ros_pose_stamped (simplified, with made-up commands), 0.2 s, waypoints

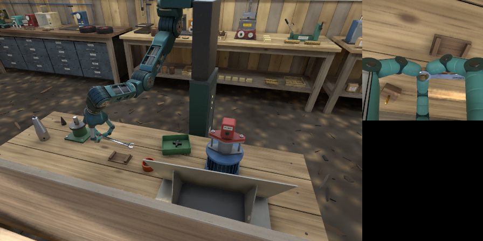R 223 518 112, 0 0 -100, -97 24 0, 13, tips 0 -12 133, 13 8 135, -15 8 135. Base. Camera -368 1066 692, 29 -78 -56, -94 -34 -1
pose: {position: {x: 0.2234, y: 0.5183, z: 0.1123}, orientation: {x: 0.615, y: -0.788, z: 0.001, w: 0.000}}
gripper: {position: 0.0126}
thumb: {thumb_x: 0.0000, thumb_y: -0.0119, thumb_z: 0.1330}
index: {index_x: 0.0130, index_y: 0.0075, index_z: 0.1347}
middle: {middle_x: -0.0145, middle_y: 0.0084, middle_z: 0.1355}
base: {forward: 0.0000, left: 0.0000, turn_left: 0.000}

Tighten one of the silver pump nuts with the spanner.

pose: {position: {x: 0.2240, y: 0.5183, z: 0.1511}, orientation: {x: 0.615, y: -0.788, z: 0.000, w: 0.001}}
gripper: {position: 0.0000}
thumb: {thumb_x: 0.0000, thumb_y: -0.0007, thumb_z: 0.1256}
index: {index_x: -0.0110, index_y: -0.0025, index_z: 0.1127}
middle: {middle_x: 0.0125, middle_y: -0.0056, middle_z: 0.1075}
base: {forward: -0.0002, left: 0.0000, turn_left: 0.000}
